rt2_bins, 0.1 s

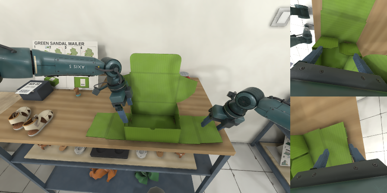R 520 -259 34, 23 21 -95, -2 -97 -22, 64. L 525 111 95, 0 -21 -98, 100 -1 0, 98. Base. Head 4 38. Camera 114 6 496, 79 6 -61, 7 -100 0

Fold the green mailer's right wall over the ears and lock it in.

0 128 131 132 142 131 129 111 128 128 128 128 128 128 27 128 128 128 128 128
